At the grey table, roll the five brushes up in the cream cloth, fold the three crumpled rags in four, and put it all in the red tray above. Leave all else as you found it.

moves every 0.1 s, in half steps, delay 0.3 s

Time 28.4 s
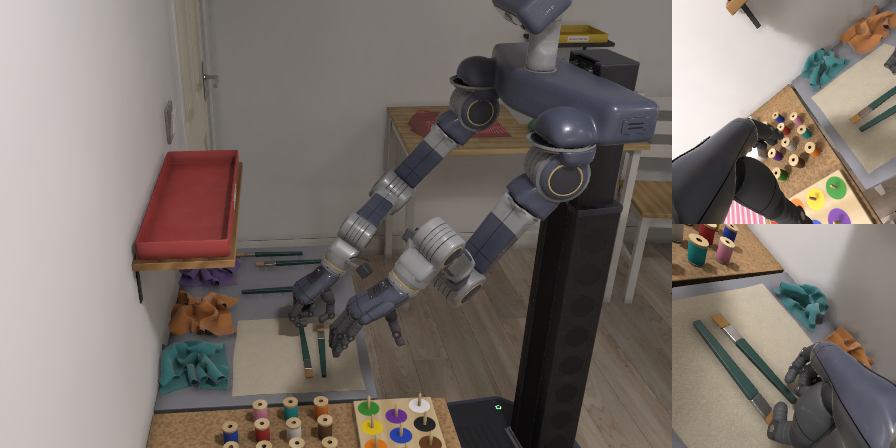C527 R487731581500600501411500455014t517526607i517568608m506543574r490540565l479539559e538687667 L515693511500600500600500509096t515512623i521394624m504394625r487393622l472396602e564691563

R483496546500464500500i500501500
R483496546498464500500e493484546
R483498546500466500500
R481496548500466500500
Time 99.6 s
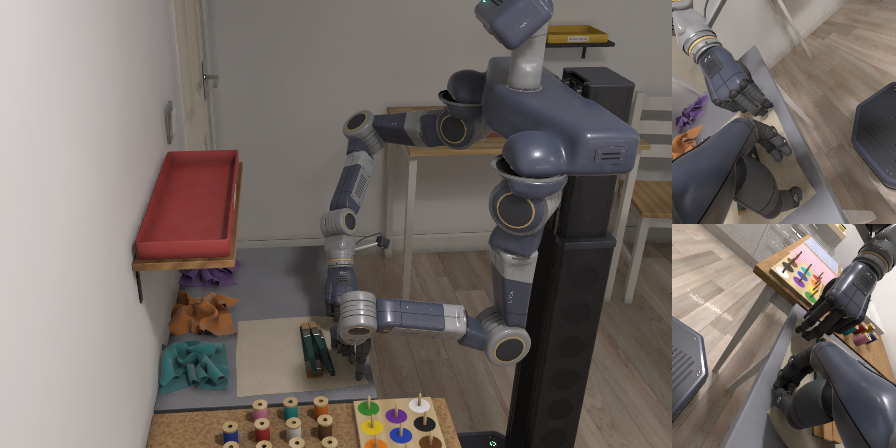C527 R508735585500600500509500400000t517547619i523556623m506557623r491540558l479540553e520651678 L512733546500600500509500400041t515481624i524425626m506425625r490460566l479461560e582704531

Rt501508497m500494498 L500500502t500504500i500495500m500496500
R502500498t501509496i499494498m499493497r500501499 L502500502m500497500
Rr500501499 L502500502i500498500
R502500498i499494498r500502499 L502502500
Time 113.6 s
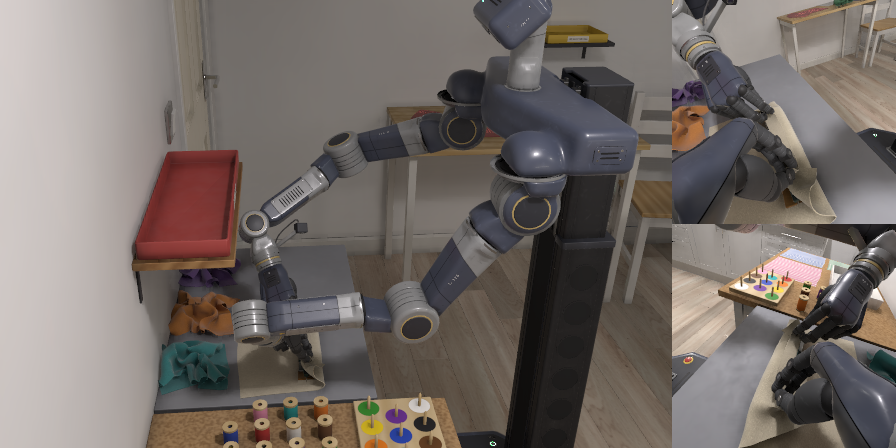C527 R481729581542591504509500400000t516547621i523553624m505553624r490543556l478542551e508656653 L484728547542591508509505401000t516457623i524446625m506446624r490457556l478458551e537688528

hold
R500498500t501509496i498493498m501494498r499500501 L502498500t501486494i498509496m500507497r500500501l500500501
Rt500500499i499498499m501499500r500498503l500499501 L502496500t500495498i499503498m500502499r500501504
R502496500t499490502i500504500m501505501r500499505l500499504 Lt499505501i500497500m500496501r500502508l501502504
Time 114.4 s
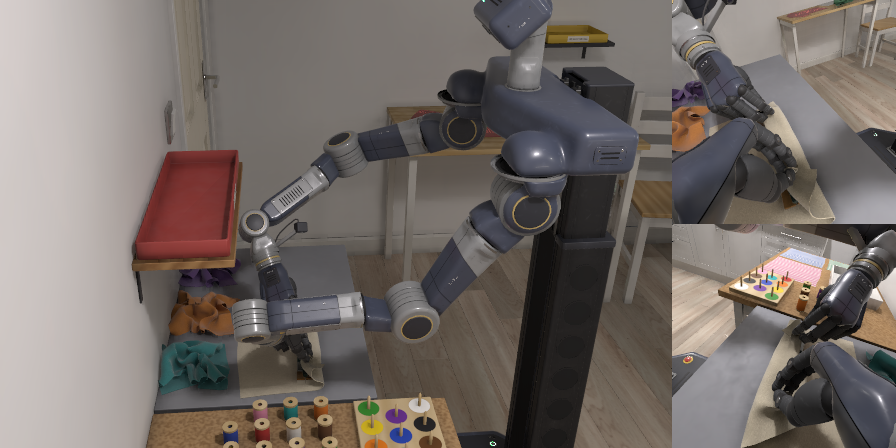C527 R481728581542591504509500400000t517543622i523556625m506555624r490542560l478541554e508656653 L484728547541591508509505401000t516459623i524444625m506444624r490459562l478460554e537688528

R500496500m500502500r500500502 L502496500t500504500i500495500m500496500
R500496500t500496500i500505500m500504500r500500502l500500502 Lt500504500i500495500m500496500r500500502
R502496500r500500502 L500496498t500504500i500496500m500496500r500501501
R500490502500500504500t500496500i500504500m500504500l501500501 L500490496498500504500t500504500i500497500m500497500
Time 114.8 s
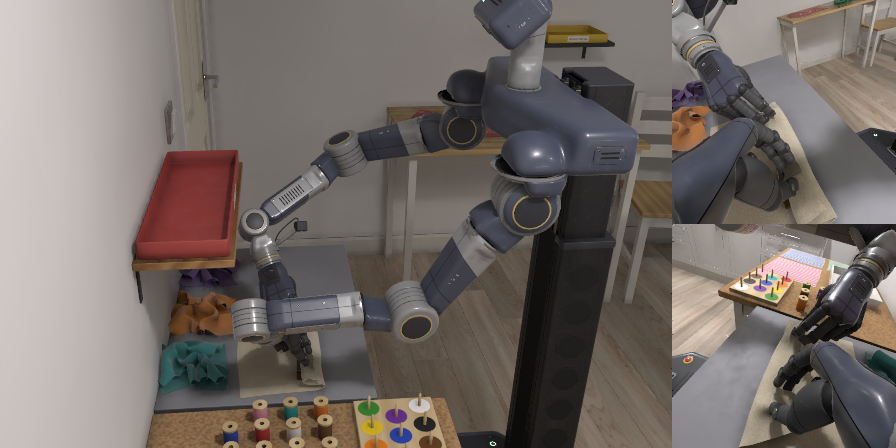C527 R481728582542591504509500400020t515529624i523564625m506565625r490541564l478540558e508655654 L484727547541591508509505401020t515471624i524436625m506435625r490459565l478461559e536688528

R500482506500500508500t500497500i500503500m500503500r500499501 L500482494496500508500t500504500i500496500m500496500
R500480506500500512500t500496500i500503500m500503500l501499501 L502480496496500512500
R500480506498500512500i500503500m500503500 L502480496496498512500t500504500i500497500m500496500
R500480506498500512500t500497500i500503500m500503500 L500480494496498510500m500498500
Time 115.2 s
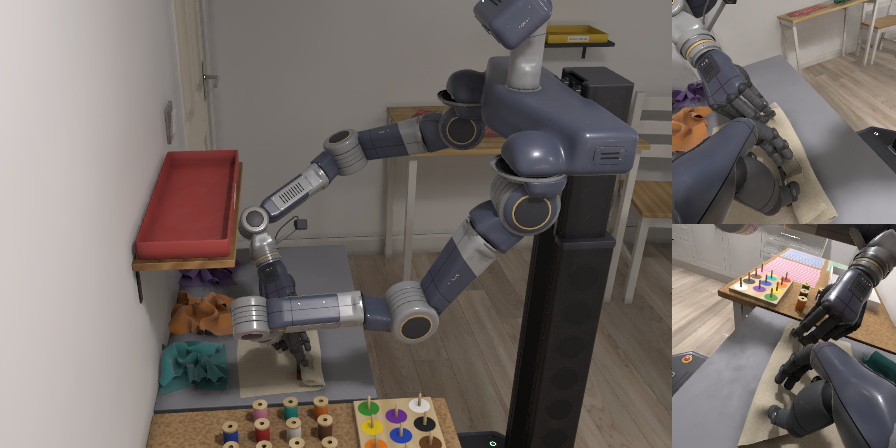C527 R480726582540592504509500400027t515526624i523568625m506568625r490541565l479540559e508655654 L484726546540592507509504400028t515475624i524431625m506431625r490460566l478461559e536688528

R498480506498500512500t500497500i500503500m500503500e500482518 L498482494496500510500t500504500i500497500m500497500
R498482504500500510500t500497500i500503500m500503500 L500482494496500512500
R500482504500500510500 L500482494496500510500
R500488504 L502488496498500506500
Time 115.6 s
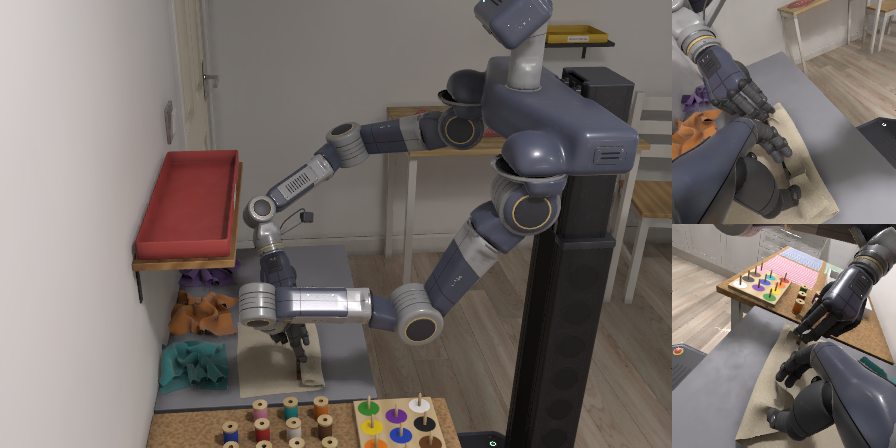C527 R479722583531595503509500400035t515522624i523572625m506572625r490540566l479539560e509652660 L483722545532595505509502400036t515479624i524428625m506428625r490460566l478461559e539689528

hold
hold
L500500500
L502500500498500502500
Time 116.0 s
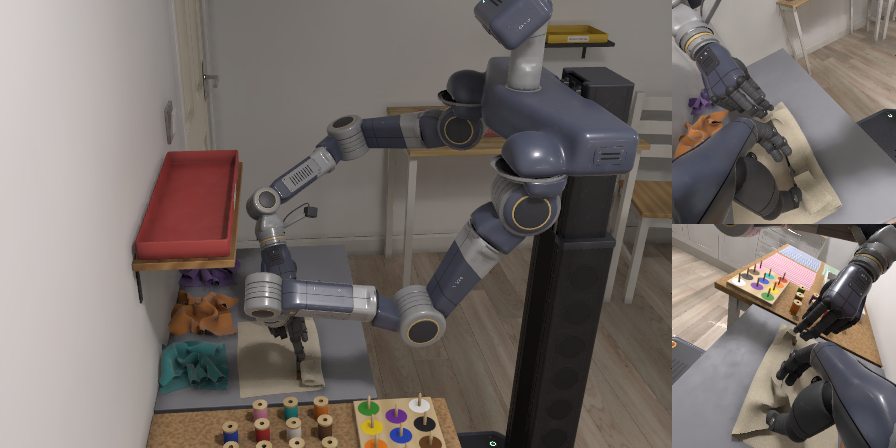C527 R479719584526597503509500400040t515520624i524574625m506575625r490540566l479539560e509649664 L483719544526597503509500400040t515481624i524426625m506426625r490460566l478461559e540690528

L508504500498500514500t501495500i500502500m500502500
R504498500 L516508502498500524500t500497500m500503500
L520510502498500530500t500496500
L518510502498500532500t501491499i499505500m500505499r500500497l501499498
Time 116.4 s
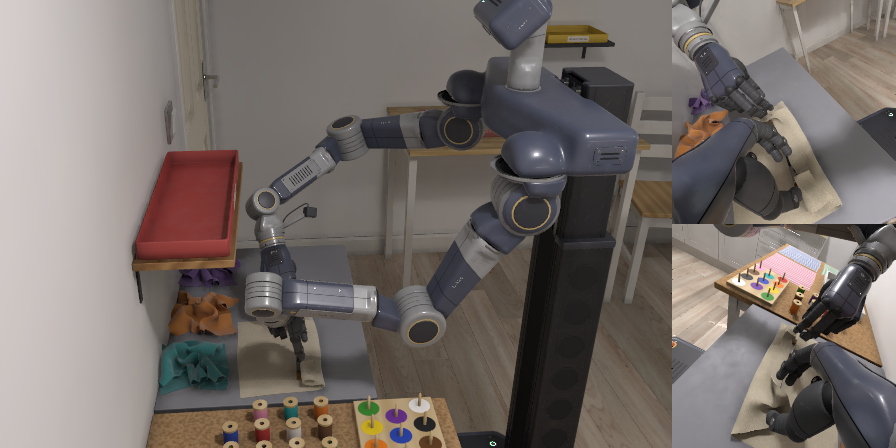C527 R478720584526596503509500400040t515520624i524574625m506575625r490540566l479539560e509649663 L483720544522598502509500400039t515480624i524426625m506426625r490460566l478461559e542692528

L518510502498500530500t500501500i500499500m500501500r499500500l501500500
L518510502496500530500t500495499i500503499m500503499r500500499l500500499
L518512502496500530500t499501501i500502501m500502501r500500502l500500501
L516512502498500528500t500497500i500502500m500502500r500500501
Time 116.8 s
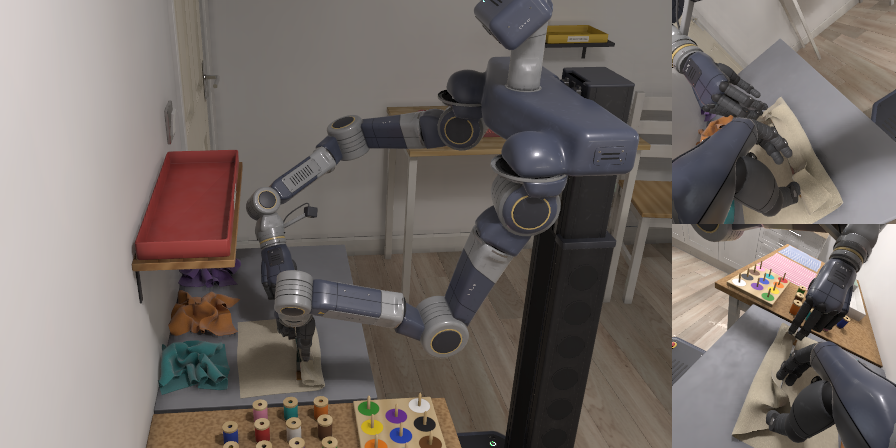C527 R479719584526597503509500400040t515520624i524574625m506575625r490540566l479539560e509649663 L485722544501600500509500400028t515473624i523430625m506431625r490460564l479461558e551697529

L512512500500502518500t501489498i499505499m500505499r500499498l500500498
L506512500t500499500i500502500m500501500r500500501l500500501
L502514500500500500500t500504501m500499501r500500501l500500501
L502516500i501499501
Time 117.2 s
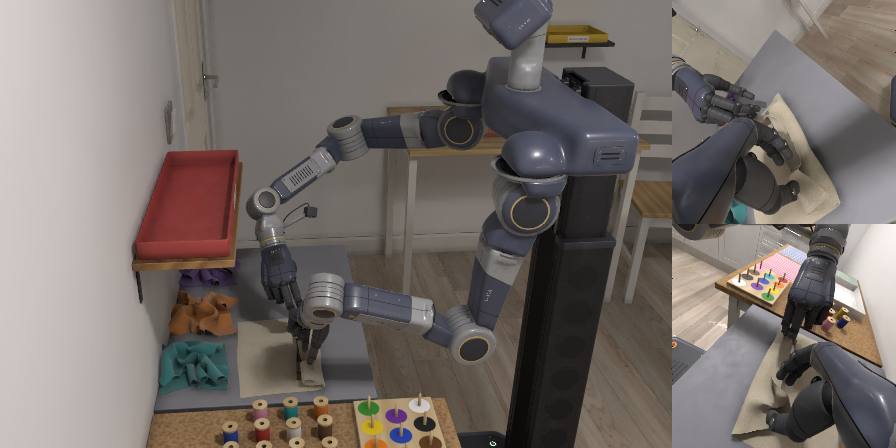C527 R479719584526597503509500400040t515520624i524574625m506575625r490540566l479539560e509649663 L488724545480598498509500400025t515472624i523432625m506433625r490460566l479461559e565702529

L502514500m500499500
L504512500
L504508500
hold
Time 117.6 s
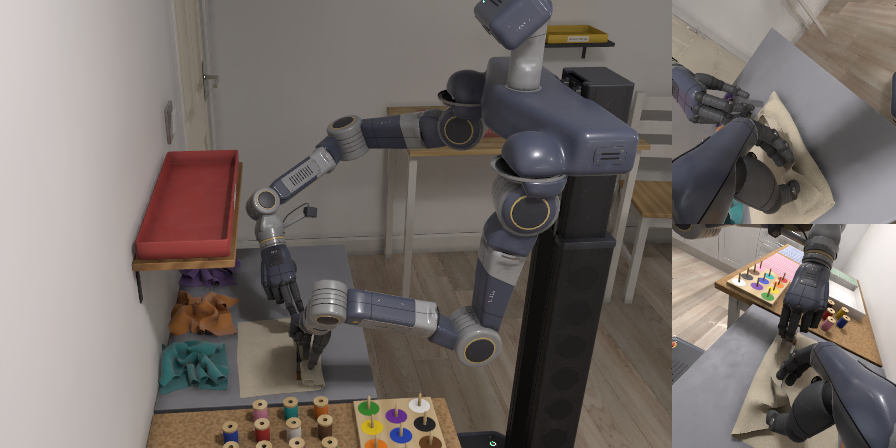C527 R479719584526596503509500400040t515520624i524574625m506575625r490540566l479539560e509649663 L488728545480598498509500400026t515473624i524433626m506433625r490460566l478461560e568702529

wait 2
Lt500498500i500502500
Lt500492498i499504499m500503499r500500499l501500499
Lt500495500i500504500m500505500r500500501l501500500
Lt500495499i500503499m500502499r500500499
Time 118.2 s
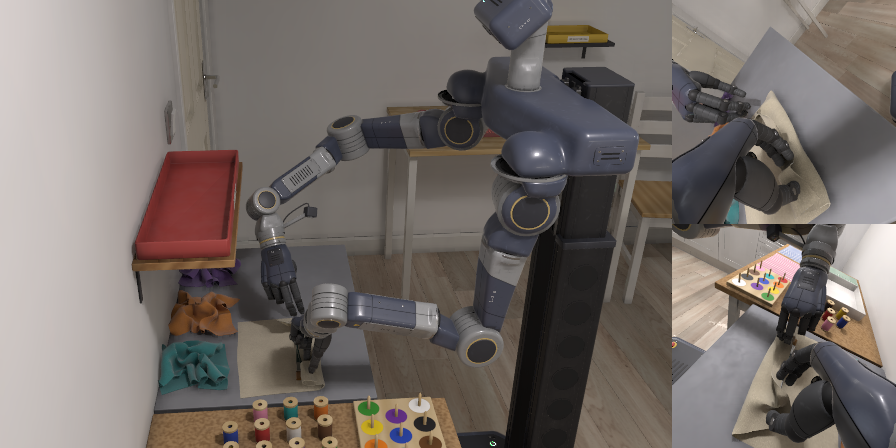C527 R479719584526597503509500400040t515520624i524574625m506575625r490540566l479539560e509649663 L488729545480598498509500400025t515474624i524433626m506433625r490460566l478461560e568702528

Lt500502501i500501500m500500501r500500501
Lt500498500i500502500m500502500r500500499
Lt500501501i500500501m500500501r500500501
Lt500496499i500501499m500502499r500500499
Lt499500500i500502500m500501500r500500501
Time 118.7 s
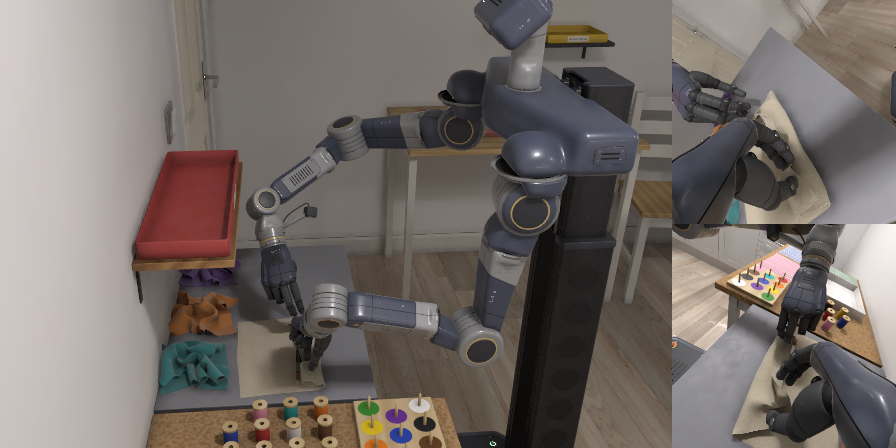C527 R479719584526597503509500400040t515520624i524574625m506575625r490540566l479539560e509649663 L488729545480598498509500400016t515468624i524438625m506436625r490460566l479461560e568702528

Lt500496499i500503499m500502499r500500499
Lt501490497i499506499m500505498r500500498l500500498
Lt502482494i499508497m500508497r500500497l500500497
Lr500500497
Lt501492497i499504499r500500497l501500497
Lt501490496i499506498m499505498r500500497
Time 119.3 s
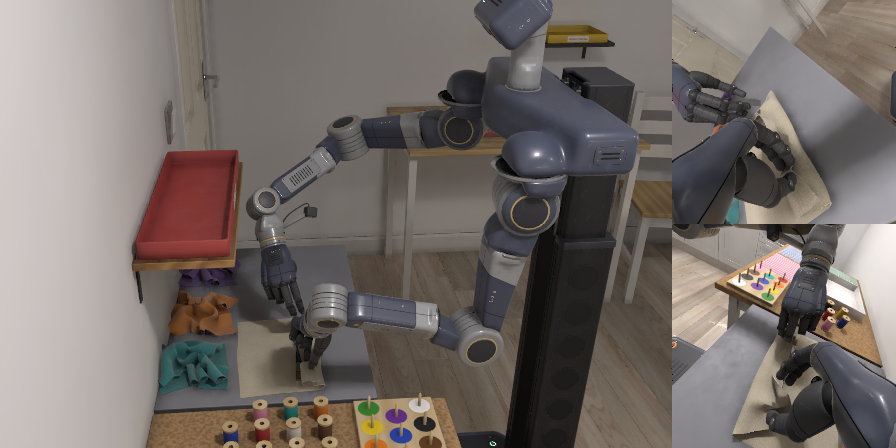C527 R479719584526597503509500400040t515520624i524574625m506575625r490540566l479539560e509649663 L488729545480598498509500400003t516460622i523443624m506441623r490460565l479461558e568702528

Lt501489496i499507498m499506498r500500497l501499498
Lt501488495r500500497l500500498
Li499508498m500506498l500500498
Lt501487495r500499497l500500498
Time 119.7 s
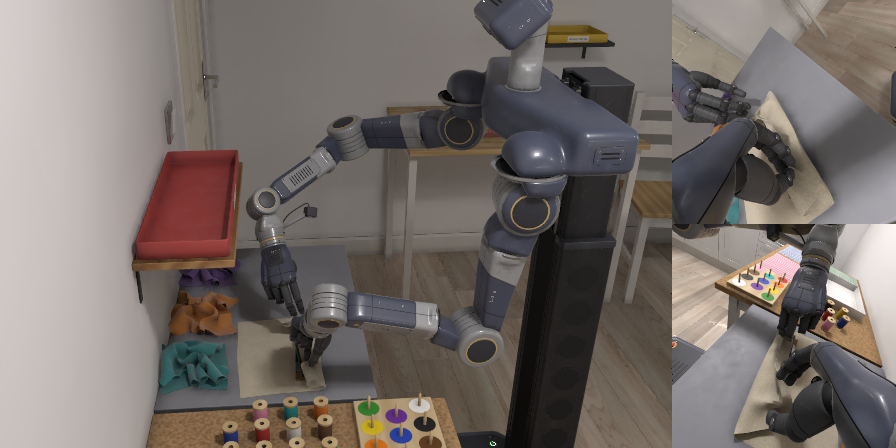C527 R479719584526597503509500400040t515520624i524574625m506575625r490540566l479539560e509649663 L488729545480598498509500400000t516457622i523444624m506443623r490460561l479460555e568702528

Li498508497m500507497l500499498
Li498508497
Lt501486494i498509497r499499499l500499499
Ll500499499
Lr499498499
hold
Lm499507497
hold
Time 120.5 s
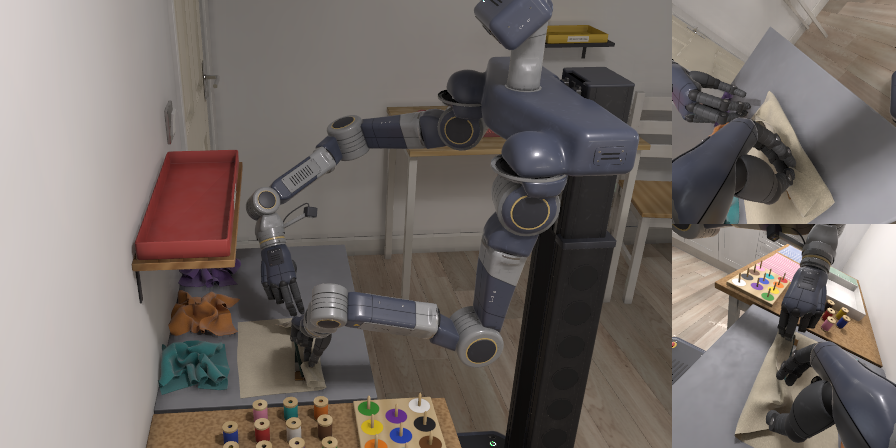C527 R479719584526597503509500400040t515520624i524574625m506575625r490540566l479539560e509649663 L488729545480598498509500400000t516457622i523444625m506444624r490457556l478458551e568702528

hold
L498490500500500496500m500507497
L494482498500500490500
L490480498502500486500
L490482498502500484500t502485494i498509496
L486484496502500482500
L482486494502500480500
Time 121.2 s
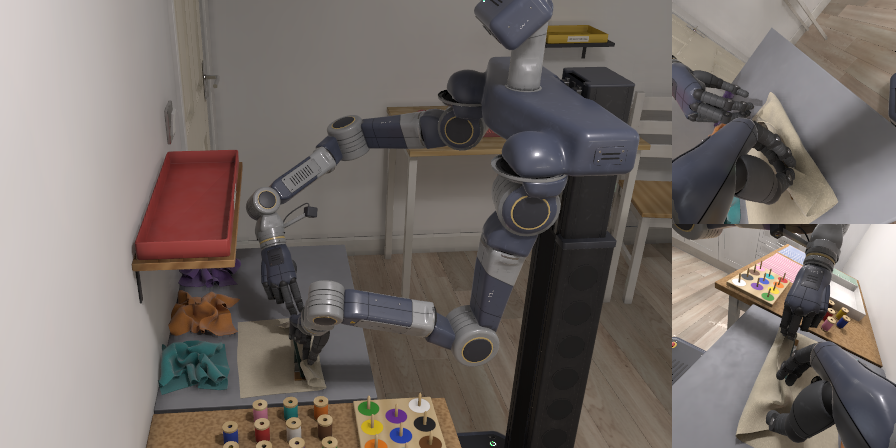C527 R479719584526597503509500400040t515520624i524574625m506575625r490540566l479539560e509649663 L487727545483599498509500400000t516457622i523444625m506445624r490457556l478458551e565702529

L480490494502500480500
L478494496500500480500
L478498496500500480500
L480502496502500482500
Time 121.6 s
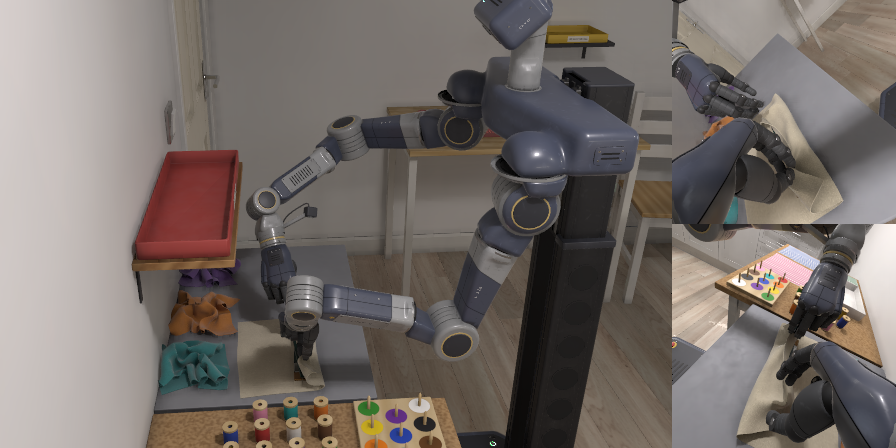C527 R479719584526597503509500400040t515520624i524574625m506575625r490540566l479539560e509649663 L484724544499600500509500400000t516457622i523444625m506444624r490457556l478458551e552697528

L482506496502498484500
L484510496502498486500
L484510496502500488500
L486510498500500488500
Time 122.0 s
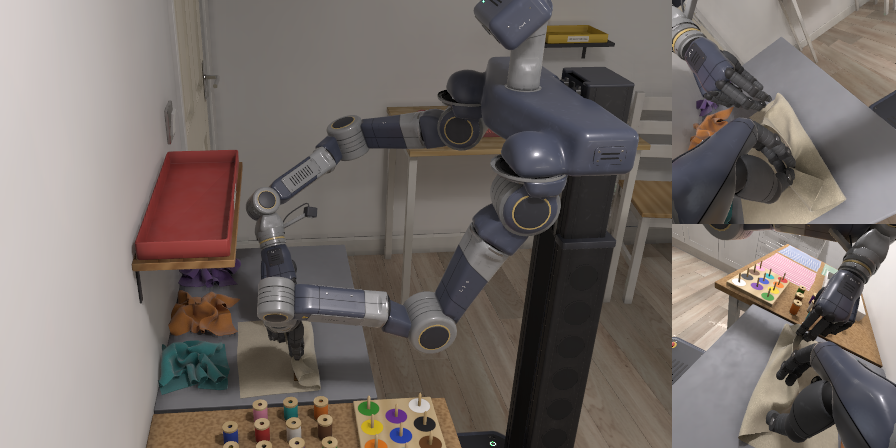C527 R479719584526597503509500400040t515520624i524574625m506575625r490540566l479539560e509649663 L480724543512599501509500400000t516457622i523444625m506444624r490457556l478458551e544693528

L486510498500500488500
L488510496500500490500
L490510496502500492500
L492510498502500492500
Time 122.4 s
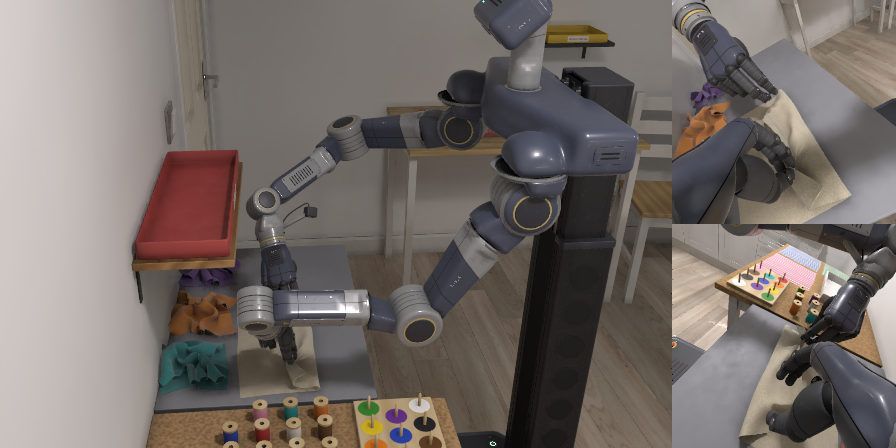C527 R479719584526597503509500400040t515520624i524574625m506575625r490540566l479539560e509649663 L476727542524597502509500400000t516457622i523444625m506444624r490457556l478458551e536687526

L492510498500500492500
L494510498500500492500
L498506498
hold
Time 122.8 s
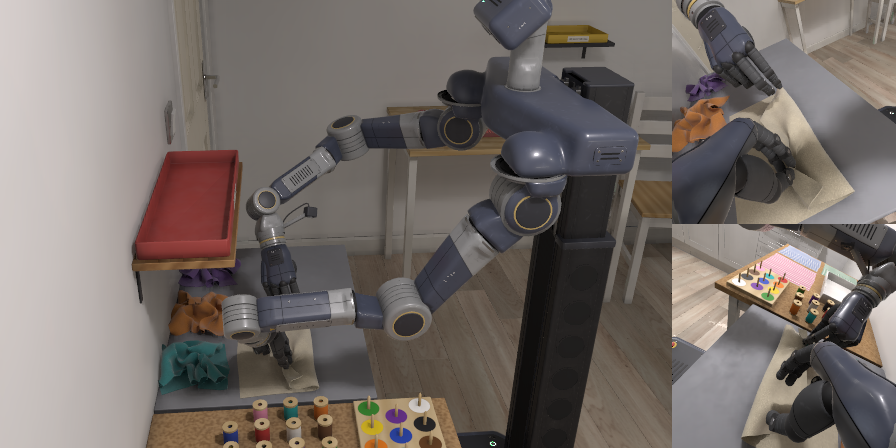C527 R479719584526597503509500400040t515520624i524574625m506575625r490540566l479539560e509649663 L474729542531595503509500400000t516457622i523444625m506444624r490457556l478458551e532684525

hold
hold
hold
hold
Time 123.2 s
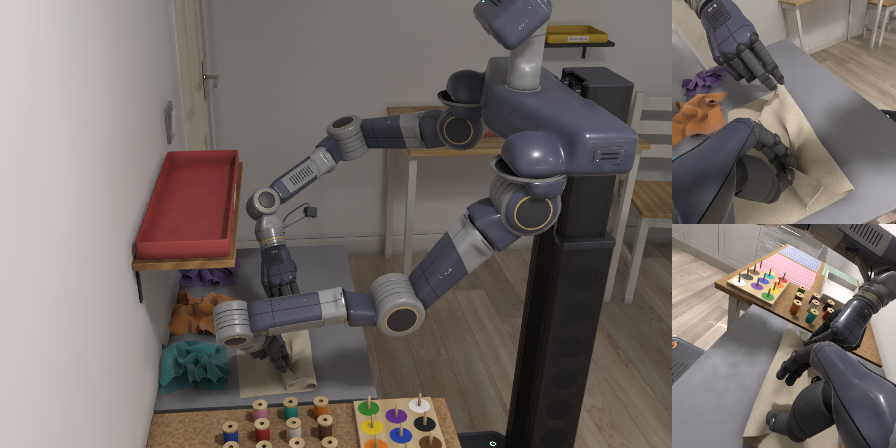C527 R479719584526597503509500400040t515520624i524574625m506575625r490540566l479539560e509649664 L473731541534594503509500400000t516457622i523444625m506444624r490457556l478458551e529681524

L500498500
L500498498t501491497i499506498m500505498r500501502l500501501
L498498498t500502500i500500499m500499500r500501503l501502505
L498498498t499510502i501495501m500495501r500502508l501503506
